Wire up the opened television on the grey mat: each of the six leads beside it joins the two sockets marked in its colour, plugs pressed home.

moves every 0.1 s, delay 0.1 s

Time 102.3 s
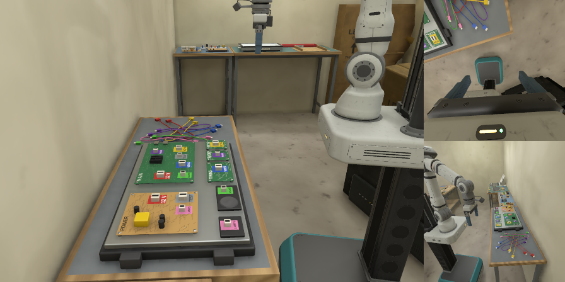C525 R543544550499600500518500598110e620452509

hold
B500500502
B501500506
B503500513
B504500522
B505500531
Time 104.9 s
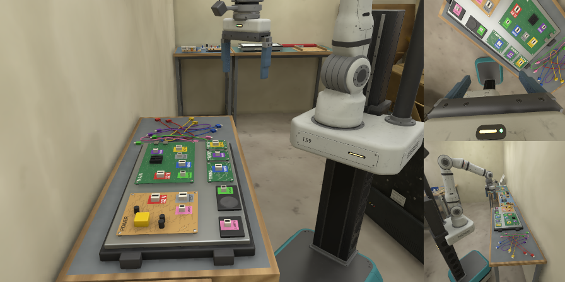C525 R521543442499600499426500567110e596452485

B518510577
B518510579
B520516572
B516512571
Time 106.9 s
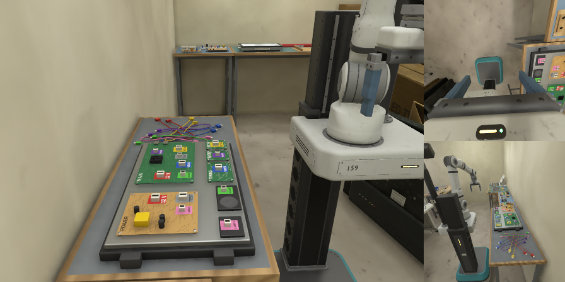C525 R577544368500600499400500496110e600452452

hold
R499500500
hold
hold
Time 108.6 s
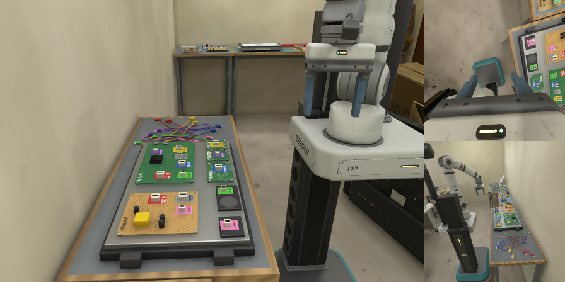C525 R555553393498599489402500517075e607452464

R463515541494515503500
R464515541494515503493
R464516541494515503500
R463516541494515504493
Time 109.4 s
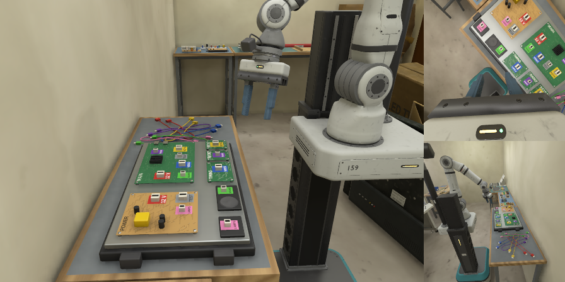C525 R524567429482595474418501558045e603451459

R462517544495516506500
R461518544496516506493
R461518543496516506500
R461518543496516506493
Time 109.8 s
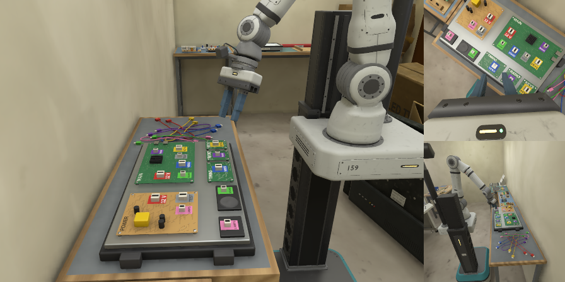C525 R508574448469591472434500575031e588452459

R462518543497515506500
R463518542497515507500
R462519542497515507500
R462519542498515507500
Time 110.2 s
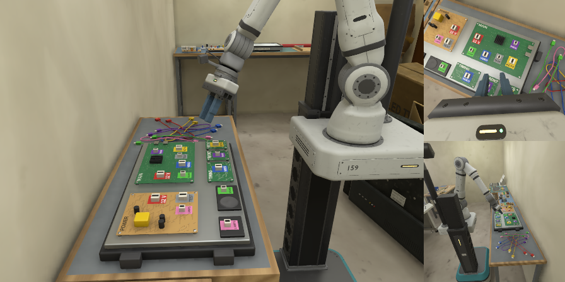C525 R491582466455586475453501588024e571457467

R461519542498515507500
R461519542498514507500
R461520543499514507500
R461521543499514507500
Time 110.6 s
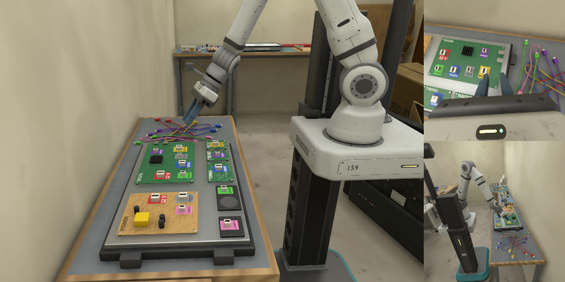C525 R475591485443580483473501596024e555465477

R460522543499513506500
R460522543500512506500
R462522540500510505500
R466522535500508504500
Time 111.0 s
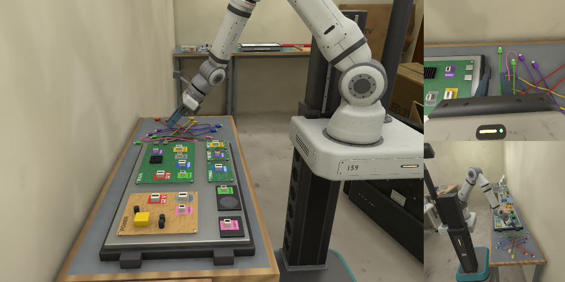C525 R459600504434575494491500600024e541477487

R472520527500505503500
R479516518
R487512511
R492509506
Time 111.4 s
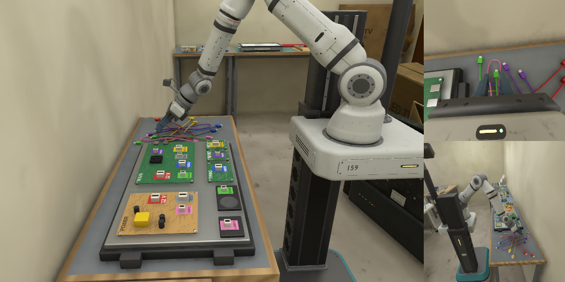C525 R447609516431572499499501600024e533488494

R496505502
R498502500
hold
hold
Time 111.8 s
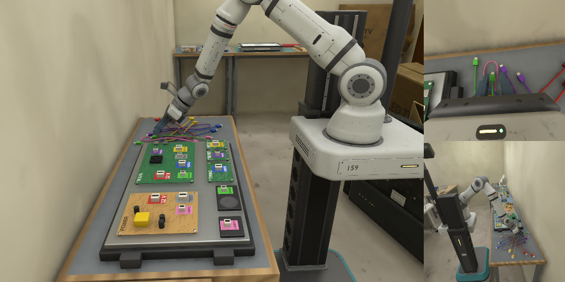C525 R445611518431572499499500600024e531491495

hold
R499501499500501498500
R499502499500501496500
R499505498500502493500
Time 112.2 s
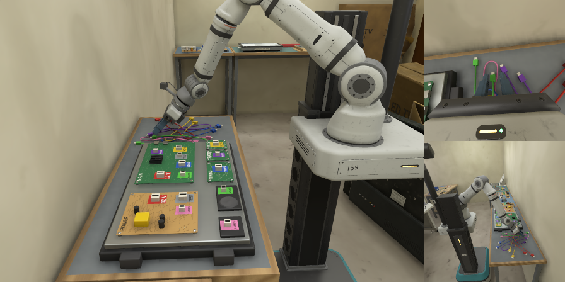C525 R445612517432573500500500600024e530491495

R499507497500503490500
R499510496500503489500
R499511497500503491500
R499508500501502495500
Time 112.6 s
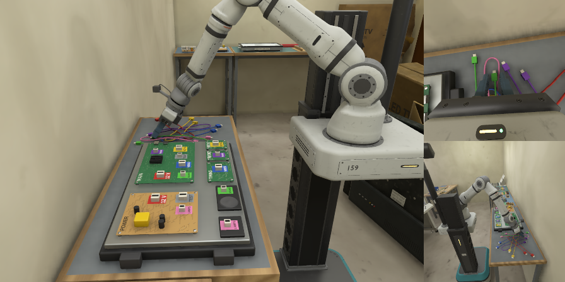C525 R444615516443582502504500600024e529492493

R499504500
R500502500
hold
hold
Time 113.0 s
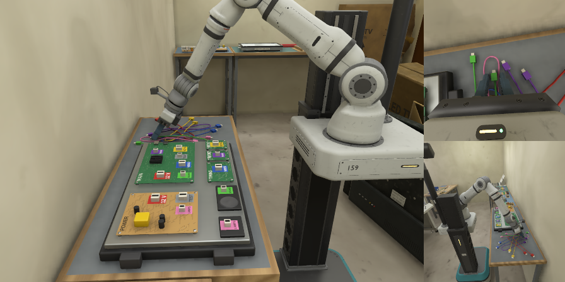C525 R444617516445584503505499600024e527494492

R500502500500500499476
hold
R500502500500500500500
hold
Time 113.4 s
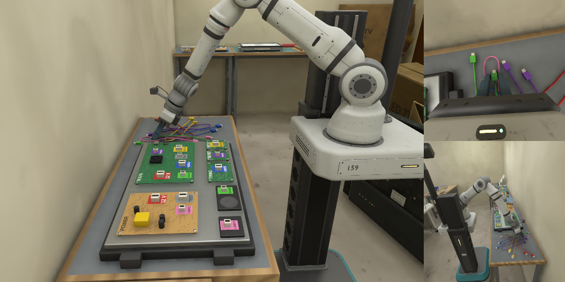C525 R444617516445584503505500600015e527494492

hold
R500502501
hold
hold
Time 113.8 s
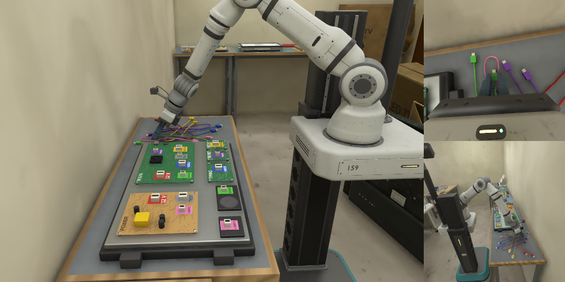C525 R444617516445584503505500600013e527494492

R501497500
R501491499
R503484493500499499500
R505480488500497498500
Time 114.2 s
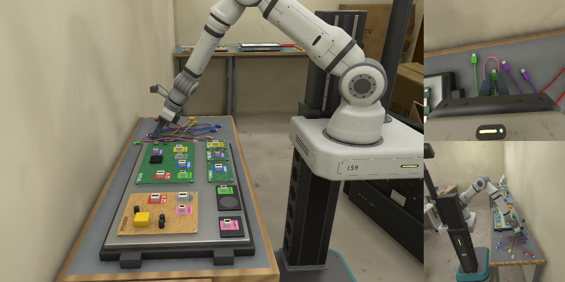C525 R444614516446584503505500600013e528492491

R506481484500494495500
R507483481500492493500
R509483477500489490500
R512484473501485488500
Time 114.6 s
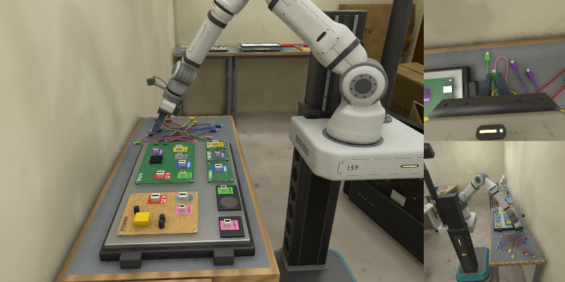C525 R447606508452588498495500600013e532486487

R514483469503481484500
R516483463504477481500
R517483460507475479500
R518484458509474479500
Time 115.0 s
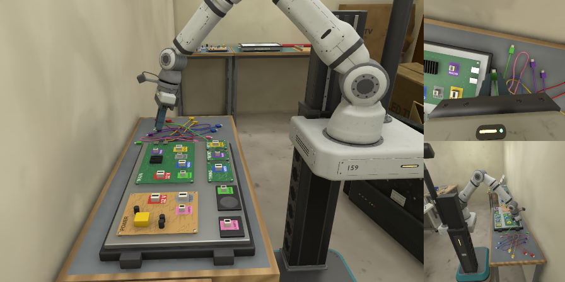C525 R453599493477597492465499594013e534481480

R518486458512473479500
R518487458514472480500
R517489457516472482500
R517490457517472484500
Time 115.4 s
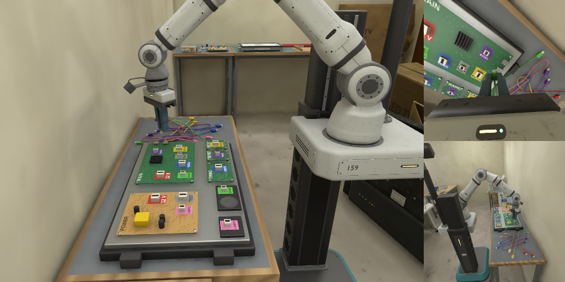C525 R461592475507599508430499572013e532480466

R518492457518473486500
R518494457519473488500
R518495456521473491500
R518496455521474493500
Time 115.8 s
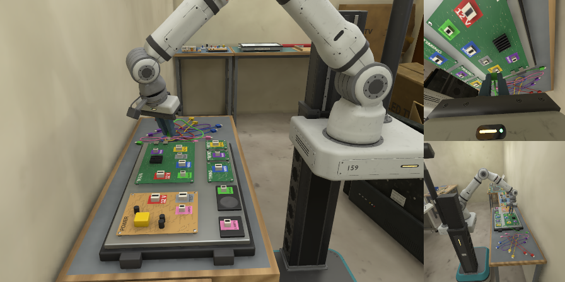C525 R469589456516590541407499537013e532481448

R518499456520476495500
R517502459518478497500
R515507465513484498500
R512510473508491499500
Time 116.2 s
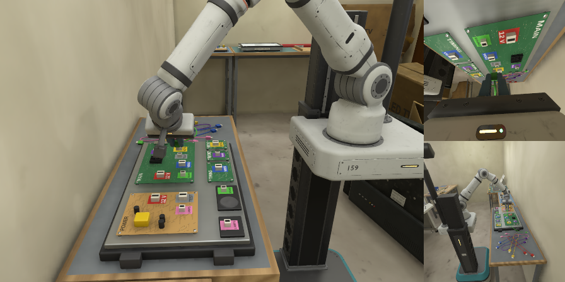C525 R476589437501573569400500502013e536482429

R507511483504496500500
R503510492
R501507497
hold
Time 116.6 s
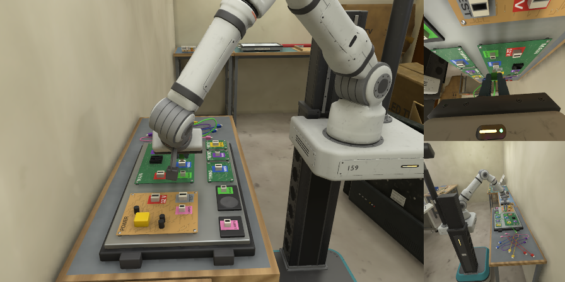C525 R479594431498569573400500497013e536486421

hold
R500500500
hold
hold
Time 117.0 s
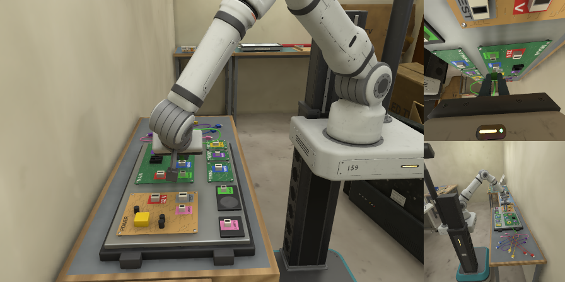C525 R479594431498569572400500497013e536487420

hold
hold
hold
hold
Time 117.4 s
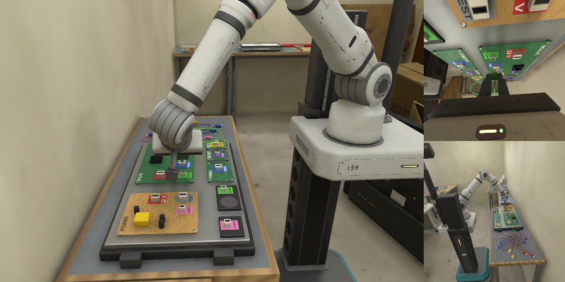C525 R479594431498569572400500497013e536487420

hold
hold
hold
hold
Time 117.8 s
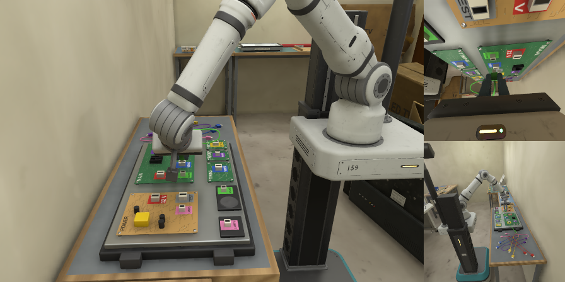C525 R479594431498569572400500497013e536487420

hold
R501499500
R502499500
R502499499499499499500
hold
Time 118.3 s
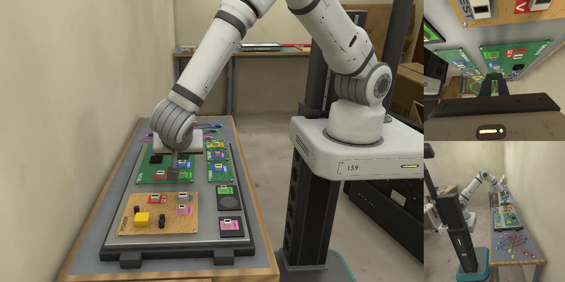C525 R480594431498569572400500497013e536486420

R501499500500500500500
hold
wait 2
R499503500
R499507500
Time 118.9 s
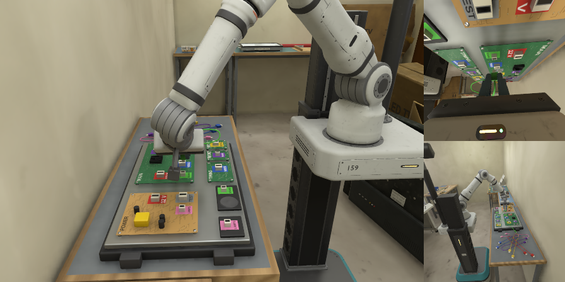C525 R480594431498569572400500496013e536486421

R499509499
R499510499
R500509499
R500507499
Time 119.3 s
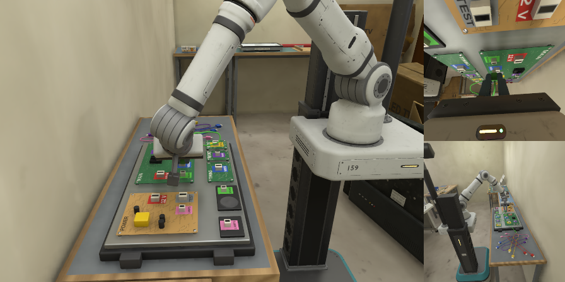C525 R480597430498569572400500496013e535488420

R499507500
R499506501
R499505501
R500505501
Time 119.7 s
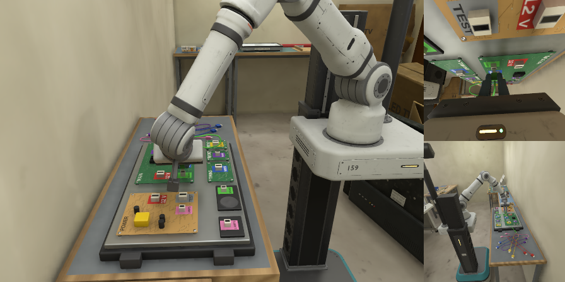C525 R479601430498569572400500496013e533490419

R500505501
R500507500
R500510500
R500511500
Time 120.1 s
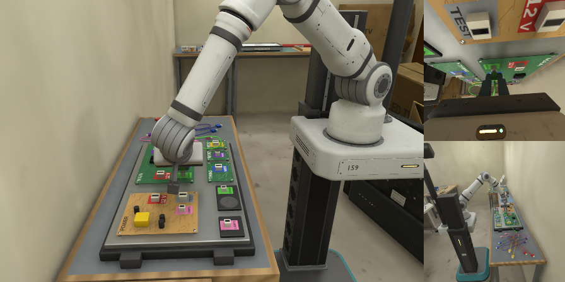C525 R479602431498569572400500496013e532491418

R500509500
hold
hold
R500508500
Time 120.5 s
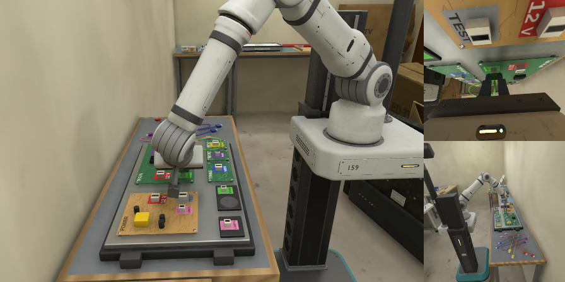C525 R479603430497568573400500497013e532493418

hold
R500507500
R500504500
R500502500
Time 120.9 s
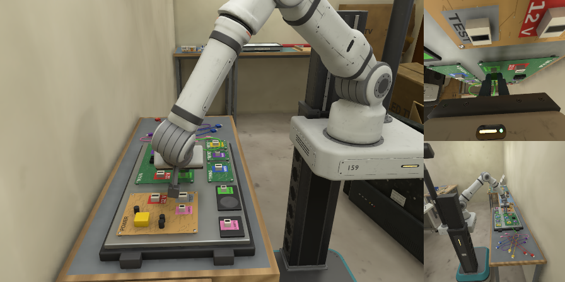C525 R479603430497568573400500497013e532493418

R500499500
R500498500
hold
hold
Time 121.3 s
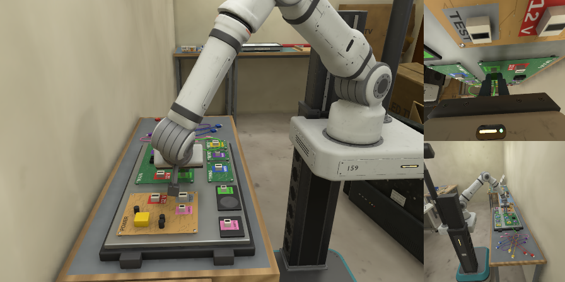C525 R479603431498569572400500496013e532492418

R500499500
R500500500500500500510
R500500500500500500506
hold
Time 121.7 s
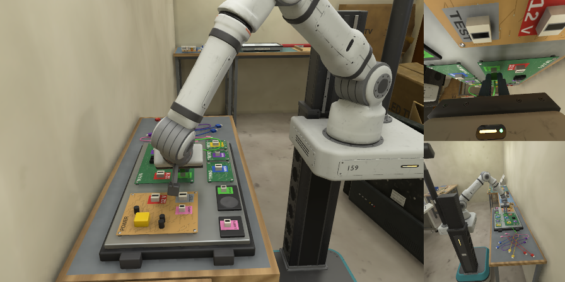C525 R479603431498570572400500496013e532491418

hold
R500500500
R500498500
R500497500500500500481
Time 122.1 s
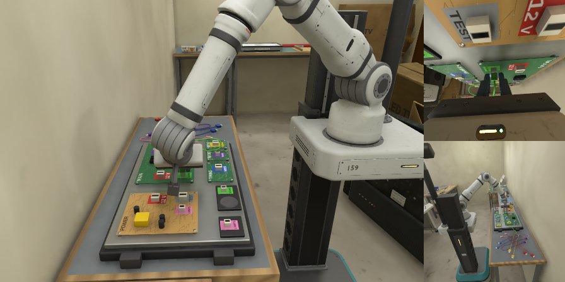C525 R479603431498570572400500496019e532491418

hold
hold
hold
hold
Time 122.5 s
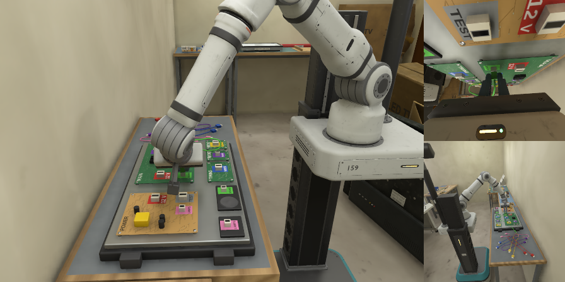C525 R479603431498570572400500496013e532491419

R500502500
R500505500
R500507500
R500508500500500500500
R500509500
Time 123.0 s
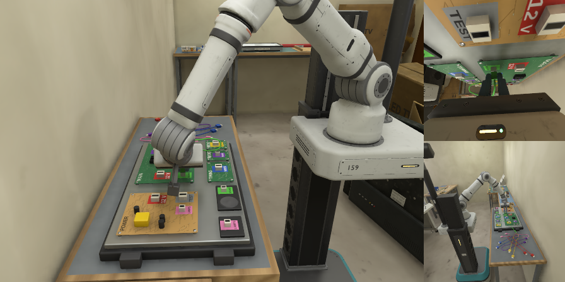C525 R479603430497569573400500496013e532492418

R500508500
R500505501
R500501501
R500500501
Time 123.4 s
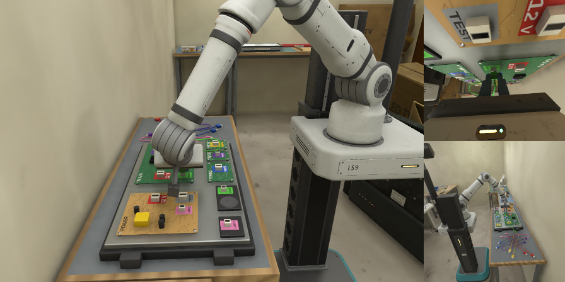C525 R479603430497568573400500496013e532492418

hold
hold
hold
R500502499
R500503499500500500515
